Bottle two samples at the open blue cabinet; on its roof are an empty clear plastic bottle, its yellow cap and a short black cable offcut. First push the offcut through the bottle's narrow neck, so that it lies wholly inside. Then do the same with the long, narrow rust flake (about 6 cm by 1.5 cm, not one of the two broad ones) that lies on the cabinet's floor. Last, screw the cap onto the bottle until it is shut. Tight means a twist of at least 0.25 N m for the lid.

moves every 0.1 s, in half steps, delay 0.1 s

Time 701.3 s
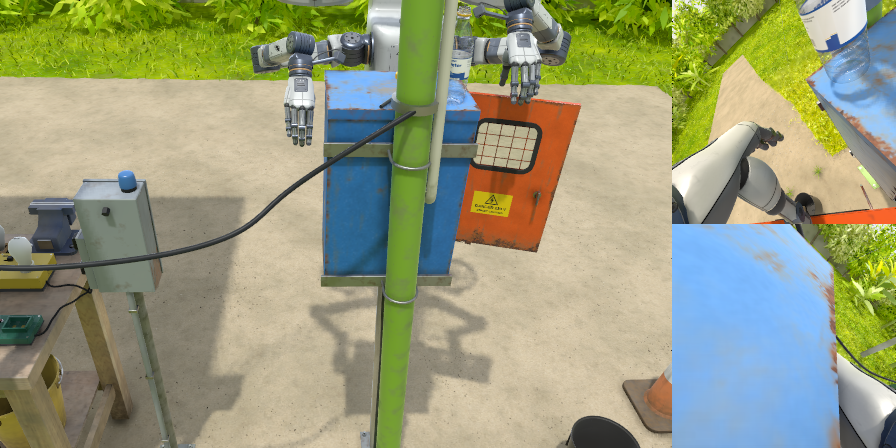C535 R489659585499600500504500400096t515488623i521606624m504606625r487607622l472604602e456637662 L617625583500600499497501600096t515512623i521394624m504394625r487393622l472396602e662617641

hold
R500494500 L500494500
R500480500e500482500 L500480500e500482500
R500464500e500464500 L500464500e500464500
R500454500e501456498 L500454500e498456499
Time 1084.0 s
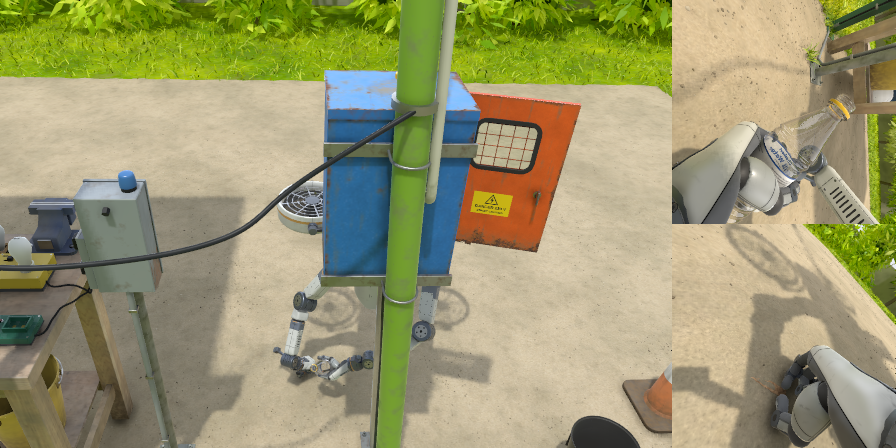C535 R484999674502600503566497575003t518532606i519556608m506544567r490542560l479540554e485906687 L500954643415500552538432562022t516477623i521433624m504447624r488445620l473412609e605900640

R500498500
R500496500
R500492500
R500490500
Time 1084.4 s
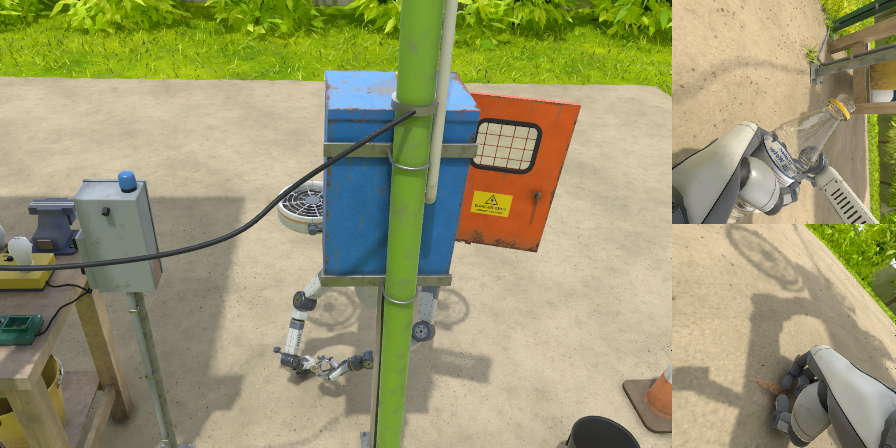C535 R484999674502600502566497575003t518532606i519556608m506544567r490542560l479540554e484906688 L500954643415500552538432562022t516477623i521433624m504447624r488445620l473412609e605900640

R500490500
R500492500
hold
hold
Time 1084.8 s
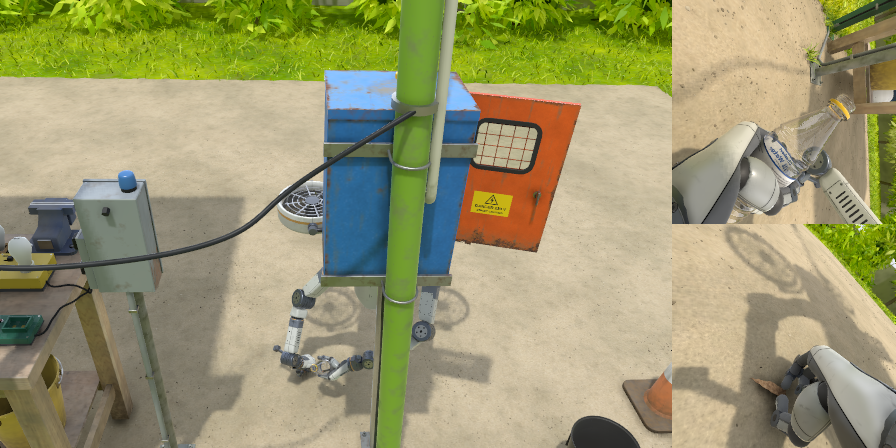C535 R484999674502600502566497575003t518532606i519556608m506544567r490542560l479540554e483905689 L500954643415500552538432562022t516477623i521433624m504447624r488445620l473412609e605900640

hold
R497490498
R495478493500502500500
R490470487498504499500
R486466482497506498500
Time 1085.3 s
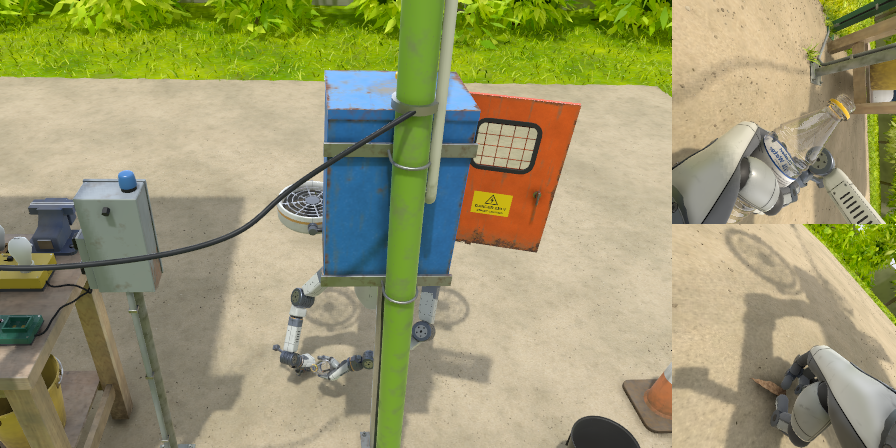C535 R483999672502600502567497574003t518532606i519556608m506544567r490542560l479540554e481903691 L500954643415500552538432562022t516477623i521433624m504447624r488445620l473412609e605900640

R481462472494512495500i500495497
R476462466491518493500
R471464462492520491500
R471468462492520491500
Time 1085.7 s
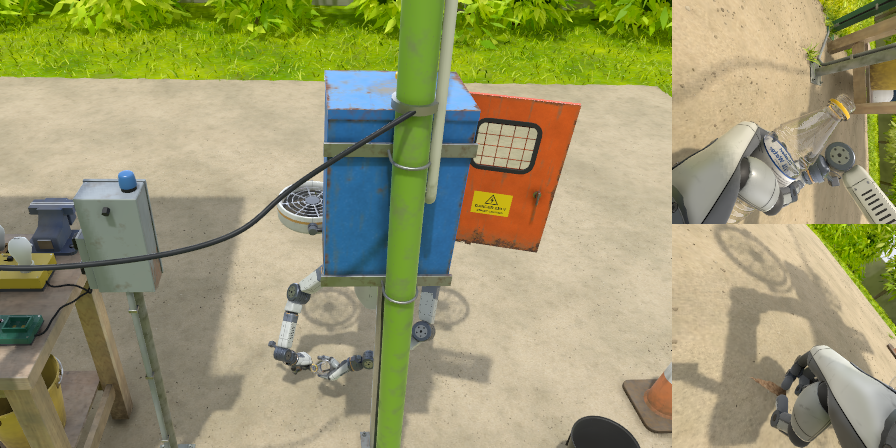C535 R478991665507600496575497566003t518532606i519556608m506544567r490542560l479540554e476899692 L500954643415500552538432562022t516477623i521433624m504447624r488445620l473412609e605900640

R474474462489520491500
R476476463489520491500
R474476465492522491500
R474478465492522491500
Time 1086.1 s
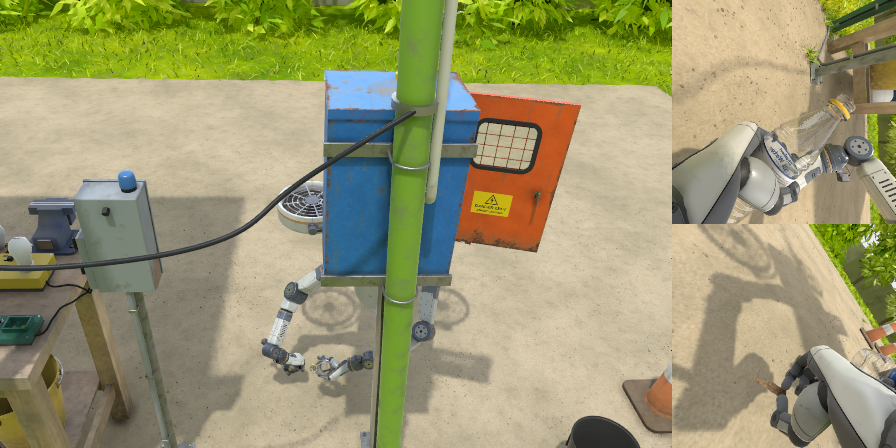C535 R473985656512598487585496553003t518532606i519556608m506544567r490542560l479540554e474898690 L500954643415500552538432562022t516477623i521433624m504447624r488445620l473412609e605900640

R477478464489520491500
R477478464489520491500
R478476463491520493500
R483474464491520493500
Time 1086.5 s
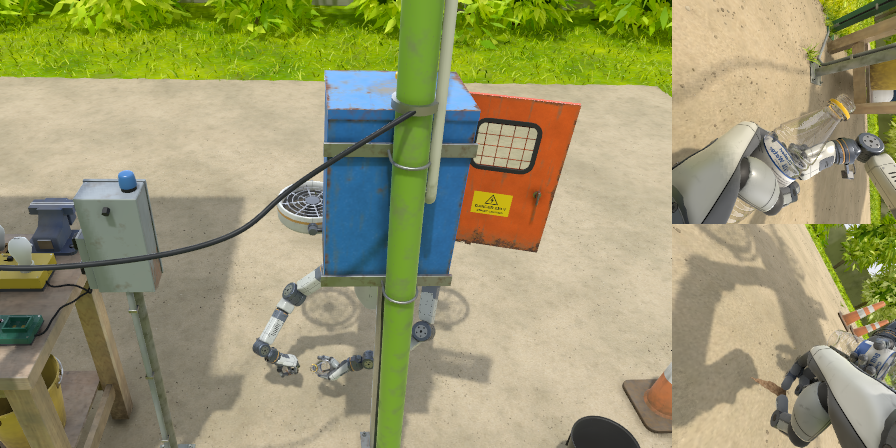C535 R469981649516596478591494541003t518532606i519556608m506544567r490542560l479540554e473897686 L500954643415500552538432562022t516477623i521433624m504447624r488445620l473412609e605900640

R484472465491520493500
R486470463492522491500
R488468463490522490500
R493468464489520491500
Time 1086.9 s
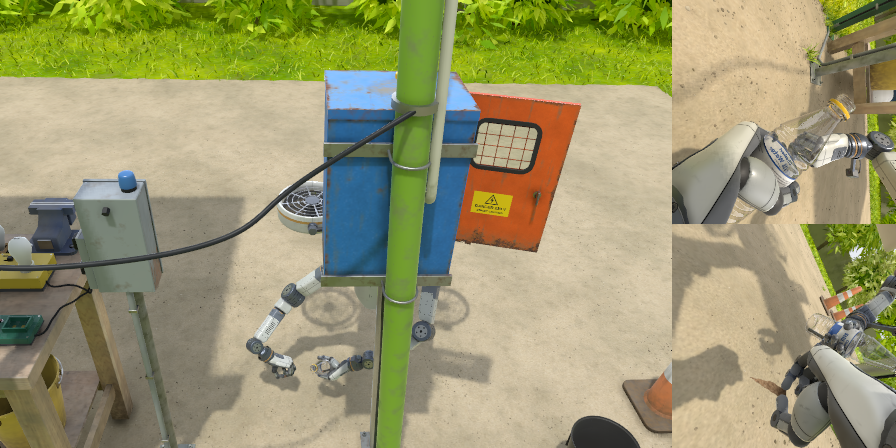C535 R465973639518593468596490525003t518532606i519556608m506544567r490542560l479540554e472896685 L500954643415500552538432562022t516477623i521433624m504447624r488445620l473412609e605900640

R496466464491520493500
R500462462491522493500
R502460461489522491500
R504460462490520490500t499501500i501494497
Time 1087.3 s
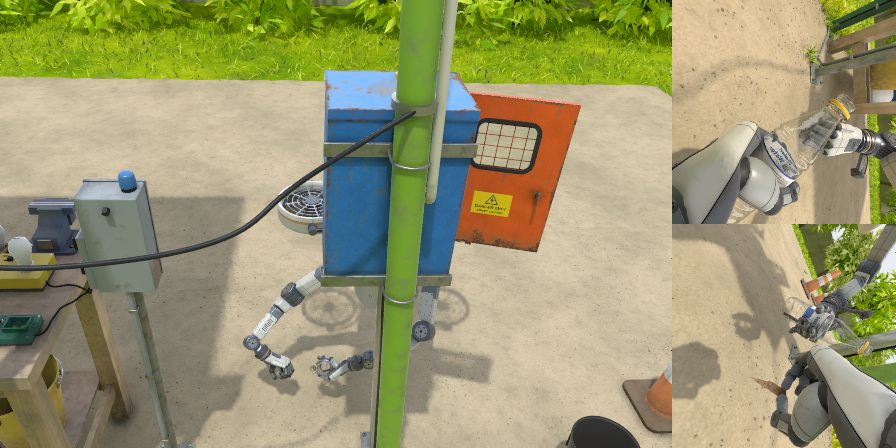C535 R465965630517589458598485510003t518532606i519556608m506544567r490542560l479540554e472896688 L500954643415500552538432562022t516477623i521433624m504447624r488445620l473412609e605900640

R506460464490520490500
R507458462489522491500
R508456461491522493500
R510456462491520493500
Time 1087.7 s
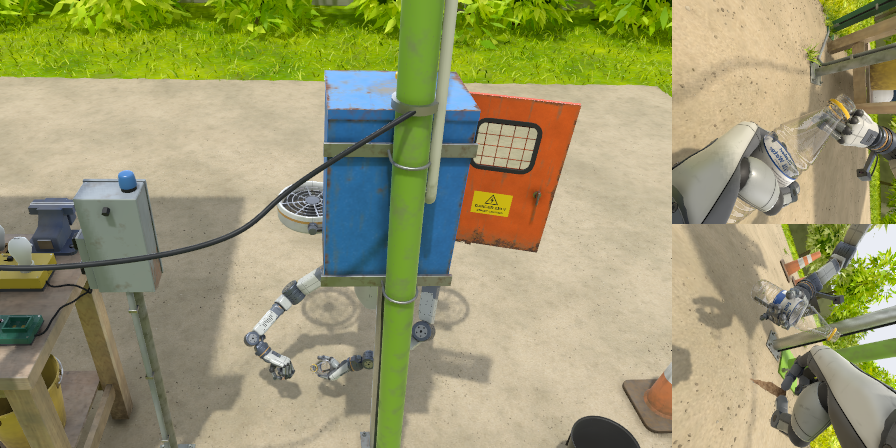C535 R467957623516585450598480497003t518532607i519555608m506544567r490542560l479540554e474897691 L500954643415500552538432562022t516477623i521433624m504447624r488445620l473412609e605900640

R508456463489520491500
R510458465489520491500
R514454463490522490500
R520450465490522490500t499502498i501496498
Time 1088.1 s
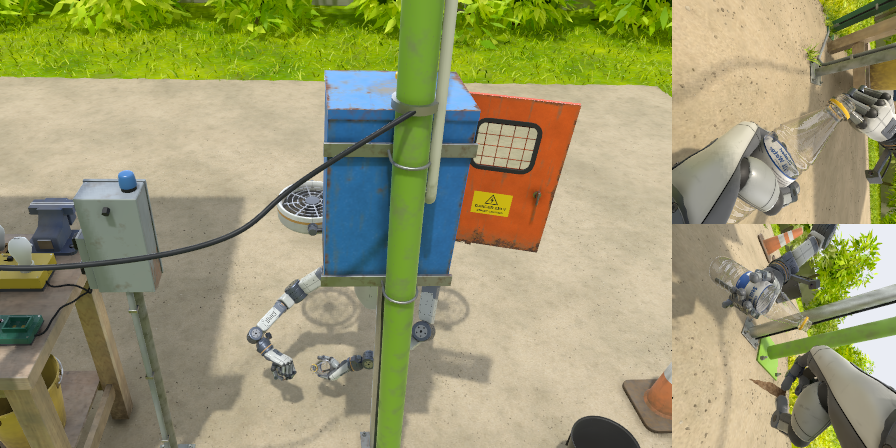C535 R469947614513580442595473484003t518532607i519555608m506544567r490542560l479540554e477899695 L500954643415500552538432562022t516477623i521433624m504447624r488445620l473412609e605900640

R525448471491520493500
R531446473491518493500
R537446478491516493500
R542448485492514494500t499503497
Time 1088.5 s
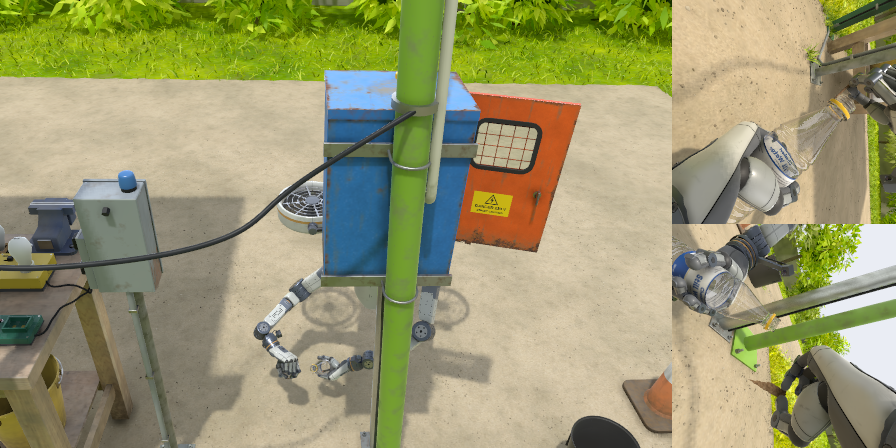C535 R475935607509575435590466472003t518532607i519555608m506544567r490542560l479540554e482901700 L500954643415500552538432562022t516477623i521433624m504447624r488445620l473412609e605900640

R542454492494512495500t499504497i501495497m500500499r500500499
R539460495495510496500i501494497m500501498r500501498l500501499
R534468499495506496500
R526476500497504498500t499504497i501493496m500501497r500501498l500501498
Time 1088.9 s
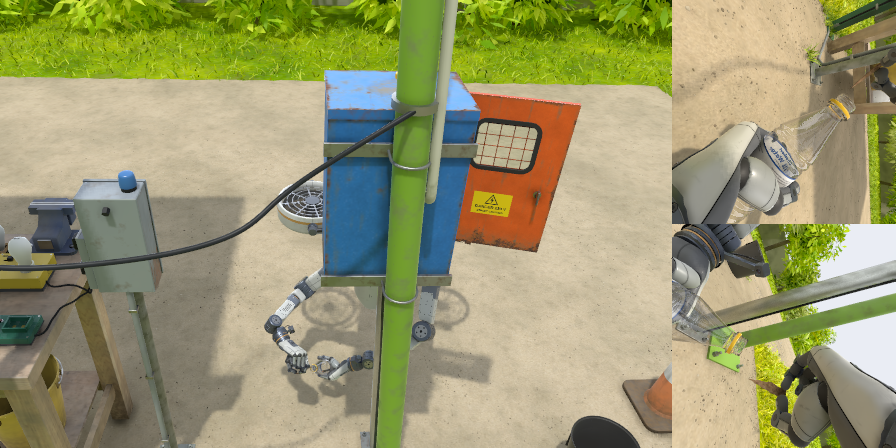C535 R484925605505572431586462466002t518533607i519556608m506544566r490542558l478541553e486902705 L500954643415500552538432562022t516477623i521433624m504447624r488445620l473412609e605900640

R514486498
hold
hold
hold
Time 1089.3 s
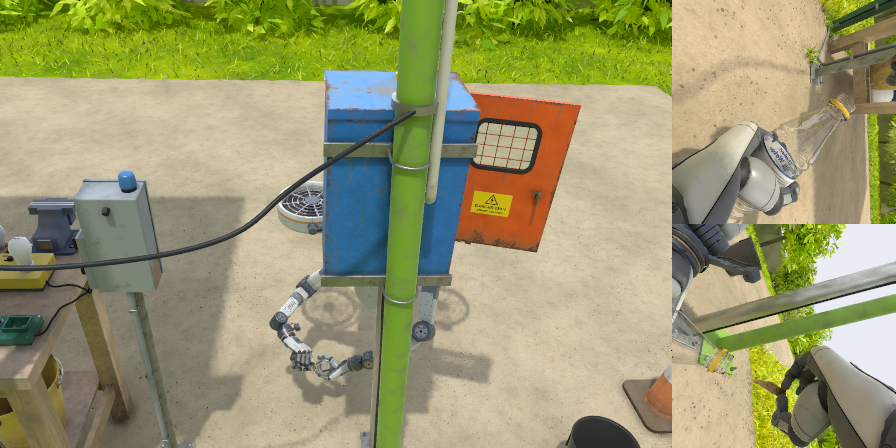C535 R487923605505572431585461465002t518533607i519556609m507545563r490543557l478542552e487902706 L500954643415500552538432562022t516477623i521433624m504447624r488445620l473412609e605900640

R503504505504498498500
R507510508511496496500m500500499r500501499l500500499
R509514512514496495500
R510514513511496496500
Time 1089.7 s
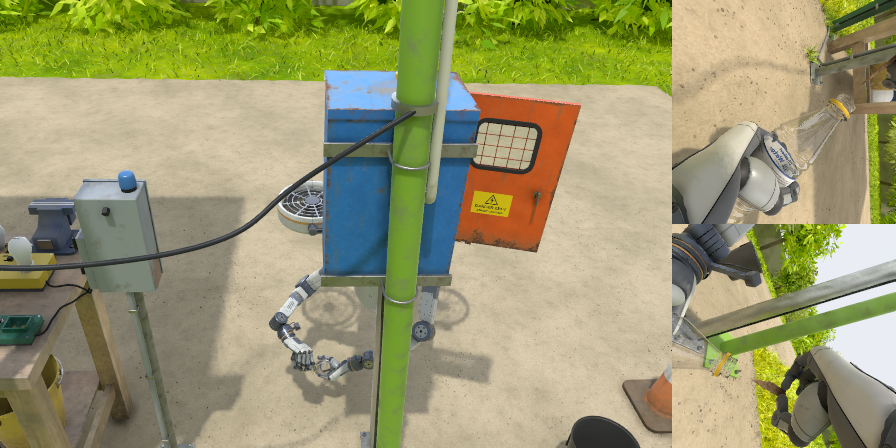C535 R489925608509577436585461465002t518533607i519556609m507545563r490543556l478542551e485901706 L500954643415500552538432562022t516477623i521433624m504447624r488445620l473412609e605900640

R510516516507498498500 Lt501493499i499504499
R512516517
R512516517
R509514515
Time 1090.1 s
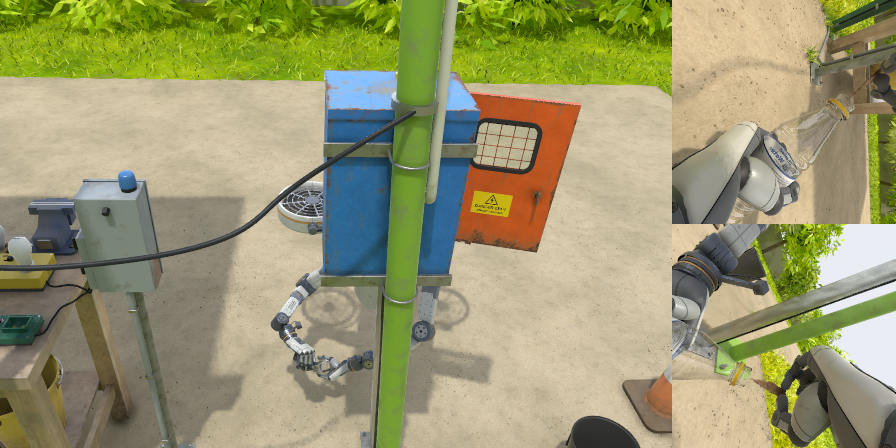C535 R491928611509578438585461464002t518533607i519556609m507545562r490543556l478542551e487901709 L500954643415500552538432562021t516477623i520434624m504447624r488445620l473412609e605900640

R505508509
hold
hold
hold
R503504505
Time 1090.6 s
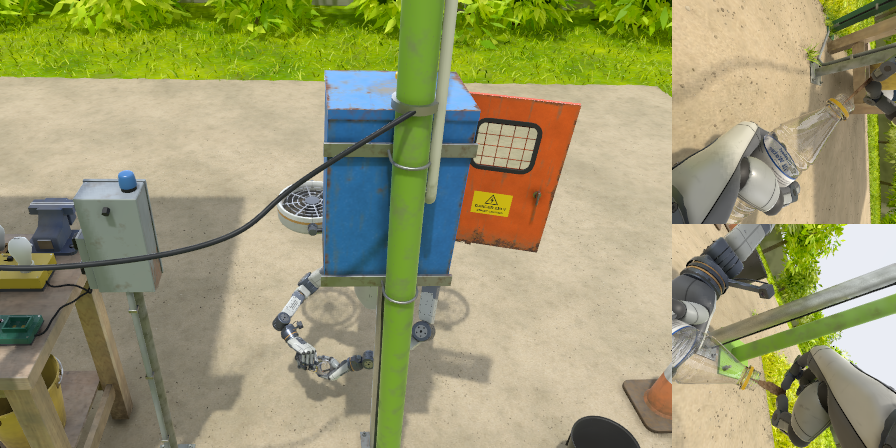C535 R492929612509578438585461464002t518533607i519556609m507545562r490543556l478542551e488901710 L500954643415500552538432562021t516477623i520434624m504447624r488445620l473412609e605900640

R508510509
R512514514
R512514514
R510512513
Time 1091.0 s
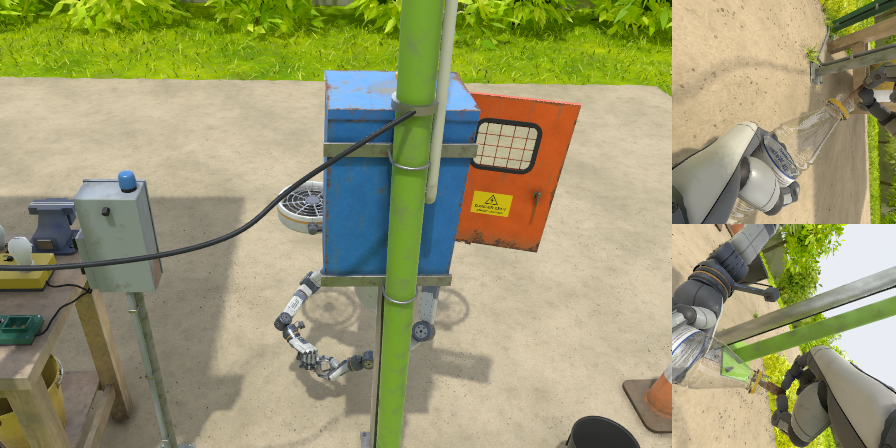C535 R494932615510578438585461464002t518533607i519556609m507545562r490543556l478542551e491902712 L500954643415500552538432562021t516477623i520434624m504447624r488445620l473412609e605900640

R509510512
R505506507
hold
R500500500
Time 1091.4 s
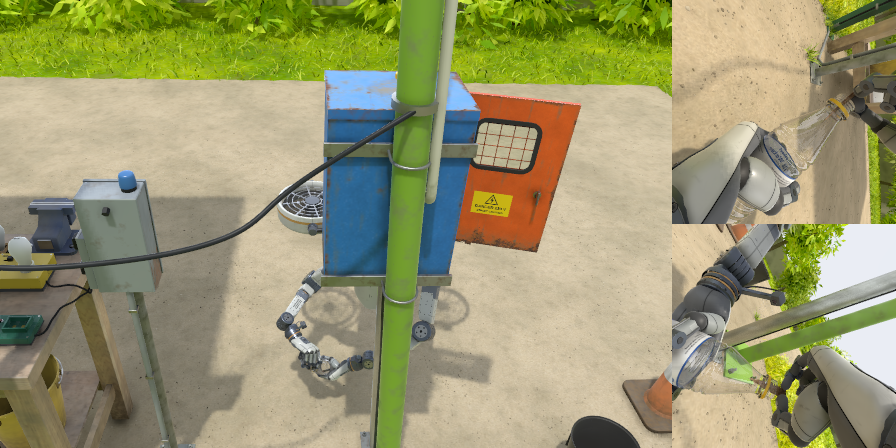C535 R495933616510578438585461464002t518533607i519556609m507545562r490543556l478542551e493902713 L500954643415500552538432562021t516477623i520434624m504447624r488445620l473412609e605900640

hold
Lt499493499i500502500r499501500
R502500501
R502502501
hold
Lr500500499
hold
